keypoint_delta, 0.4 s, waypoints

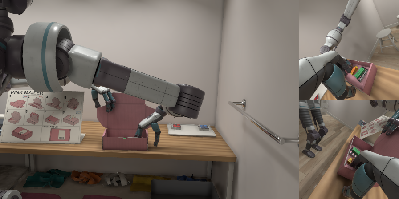R 12 503 1511, 9 100 -1, -99 9 7, 47, tips 22 24 153, 30 90 155, 6 93 155. L -238 343 1597, 19 98 1, -81 15 57, 47, tips 21 -24 153, 30 -92 154, 6 -92 154. Base. Camera 1329, 1 17 98, 100 -3 0

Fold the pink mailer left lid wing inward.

R498512500510497499497501500t500500500i500514501m500499501 L507499492497502483506499524t500500500i500500500 B500500500
